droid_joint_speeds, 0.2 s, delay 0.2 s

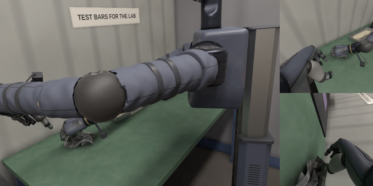R joints 69 -1 -101 60 3 -44 41, 690 106 59, 68 -25 -69, 52 83 20, 11, tips 15 28 124, 15 66 125, 6 43 75, -10 40 66, -22 40 59. L joints 93 59 -97 71 139 -61 -29, 597 296 243, -23 -45 -86, -81 58 -9, 21, tips 15 -22 124, 15 -73 125, 6 -43 74, -10 -40 66, -21 -39 59. Torso joints 729. Base. Camera 83 809 530, 29 -90 -31, -96 -28 -9

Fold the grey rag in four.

[-0.05, -0.03, 0.00, -0.09, -0.05, 0.05, 0.02, 0.89, 0.000, 0.000, 0.000, 0.000, 0.000, 0.000, 0.000, 0.000, 0.000, 0.000, 0.000, 0.000, 0.000, 0.000, 0.000, 0.00, 0.00, 0.00, 0.00, 0.00, 0.00, 0.00, 0.78, 0.000, 0.000, 0.000, 0.000, 0.000, 0.000, 0.000, 0.000, 0.000, 0.000, 0.000, 0.000, 0.000, 0.000, 0.000, 0.000, 0.000, 0.000, 0.00]
